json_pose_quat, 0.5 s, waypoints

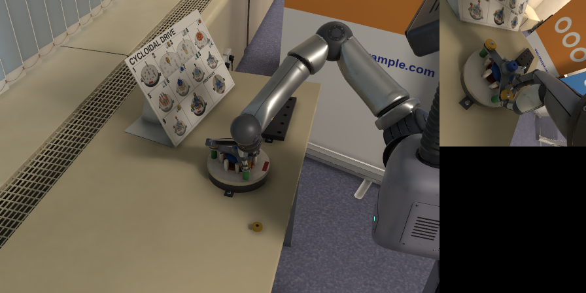R 447 -187 93, 0 0 -100, 5 -100 0, 18, tips 12 23 104, 21 54 105, 6 55 105, -8 34 49. Base. Camera 233 772 903, 23 -76 -61, -96 -29 0
{"arm": {"position": [0.447, -0.187, 0.093], "rotation": [0.001, 1.000, 0.026, -0.001], "gripper": 0.018, "thumb": [0.012, 0.023, 0.104], "index": [0.021, 0.054, 0.105], "middle": [0.006, 0.055, 0.105], "ring": [-0.008, 0.034, 0.049]}, "base": [0.000, 0.000, 0.000]}

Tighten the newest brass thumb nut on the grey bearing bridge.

{"arm": {"rotation": [0.000, 0.836, -0.548, -0.003], "gripper": 0.004, "thumb": [0.017, 0.045, 0.096], "index": [0.018, 0.042, 0.101], "middle": [0.005, 0.046, 0.101], "ring": [-0.008, 0.035, 0.048]}}
